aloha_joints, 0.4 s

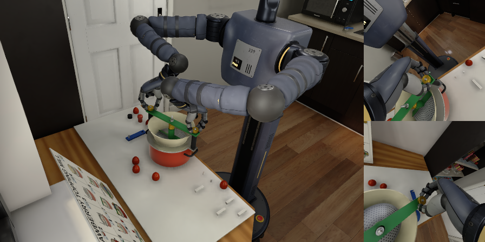R joints 86 41 -100 131 51 -107 129, 435 -178 201, 0 0 -100, 76 -65 0, 20, tips 15 28 124, 24 64 126, 6 63 126, -10 42 56, -22 42 51. L joints 92 17 -104 96 126 -88 -110, 370 36 200, 0 0 -100, 100 -6 0, 21, tips 15 -28 124, 24 -64 125, 6 -64 125, -10 -43 56, -22 -42 51. Torso joints 781. Camera 925 634 827, -51 -62 -59, -80 59 6
[1.611, 0.305, -1.822, 1.673, 2.205, -1.534, -1.927, 0.22, 0.015, -0.028, 0.124, 0.024, -0.064, 0.125, 0.006, -0.064, 0.125, -0.010, -0.043, 0.056, -0.022, -0.042, 0.051, 1.507, 0.722, -1.750, 2.290, 0.895, -1.866, 2.257, 0.21, 0.015, 0.028, 0.124, 0.024, 0.064, 0.126, 0.006, 0.063, 0.126, -0.010, 0.042, 0.056, -0.022, 0.042, 0.051, 0.781]

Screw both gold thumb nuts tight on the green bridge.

[1.615, 0.331, -1.816, 1.688, 2.219, -1.498, -1.865, 0.31, 0.015, -0.023, 0.124, 0.024, -0.070, 0.125, 0.006, -0.070, 0.125, -0.010, -0.043, 0.057, -0.021, -0.042, 0.051, 1.589, 0.739, -1.828, 2.317, 0.896, -1.783, 2.216, 0.31, 0.015, 0.022, 0.124, 0.023, 0.070, 0.126, 0.006, 0.070, 0.126, -0.010, 0.042, 0.057, -0.022, 0.042, 0.051, 0.777]
